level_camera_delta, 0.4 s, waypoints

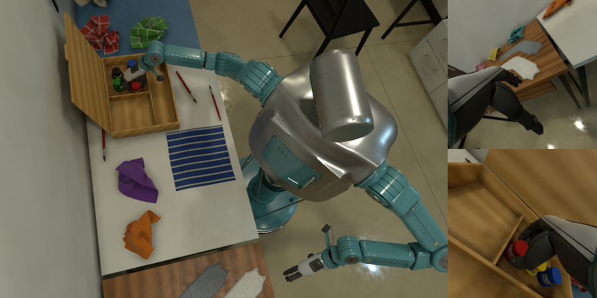R -234 1231 757, 1 100 0, -98 0 -21, 43, tips 15 18 124, 21 75 126, 3 76 125. L 420 1182 26, 0 100 1, 84 -1 54, 96, tips 15 12 123, 21 -106 124, 4 -106 125. Base. Camera 1275, 11 92 36, 99 -12 0

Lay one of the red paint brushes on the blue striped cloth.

R501480499500500500501t500500500i500500500m501500500
